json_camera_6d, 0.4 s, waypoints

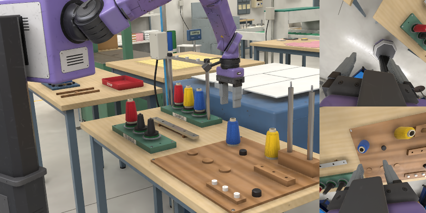R 245 -15 1450, 5 97 25, 49 19 -85, 58. L -462 -246 1754, 6 97 25, 81 10 -58, 94. Base. Camera 534, -6 -97 -25
{"right": {"position": [0.245, -0.015, 1.450], "rotation": [0.873, -0.165, 0.459, 0.485, 0.190, -0.854], "gripper": 0.058}, "left": {"position": [-0.462, -0.246, 1.754], "rotation": [0.587, -0.236, 0.774, 0.807, 0.099, -0.582], "gripper": 0.094}, "base": [0.000, 0.000, 0.000]}

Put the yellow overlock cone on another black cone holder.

{"right": {"position": [0.371, 0.048, 1.367], "rotation": [0.873, -0.167, 0.458, 0.484, 0.184, -0.856], "gripper": 0.058}, "left": {"position": [-0.462, -0.246, 1.754], "rotation": [0.587, -0.236, 0.774, 0.807, 0.100, -0.582], "gripper": 0.094}, "base": [0.000, 0.000, 0.000]}
